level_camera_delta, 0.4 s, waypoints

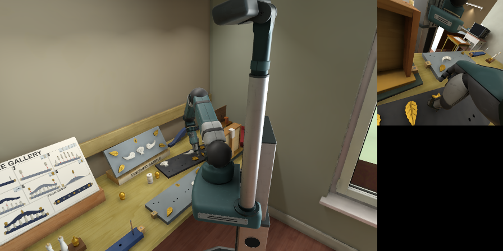R 35 754 1227, 29 96 -5, -15 -1 -99, 35, tips 15 13 124, 15 81 126, 6 43 74. Base. Camera 833, -2 42 91, 100 4 0

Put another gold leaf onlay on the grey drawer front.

R537523545501510501501t500500500i499500500m500500499 B500500500
